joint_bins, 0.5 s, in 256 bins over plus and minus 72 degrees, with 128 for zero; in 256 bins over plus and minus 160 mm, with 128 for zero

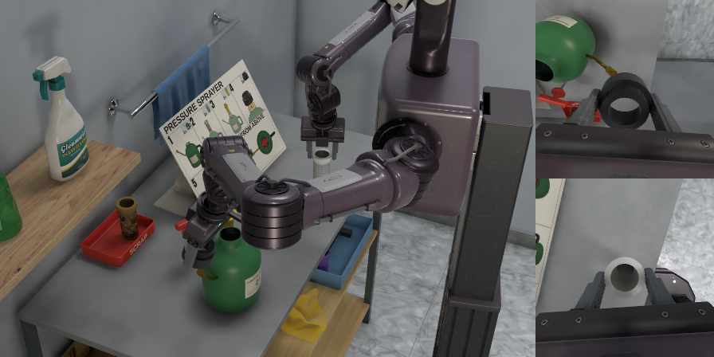R joints 88 82 -118 128 -76 -30 40, 290 -377 946, 1 -25 -97, -99 -11 2, 53. L joints 107 52 -115 119 -64 -10 137, 471 180 1054, 28 -8 -96, 30 95 1, 66. Torso joints 849. Base. Camera 77 1443 2220, 16 -79 -60, -98 -20 1

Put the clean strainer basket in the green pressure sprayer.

147 114 131 141 116 147 118 101 128 128 128 128 128 128 128 131 129 128 128 128
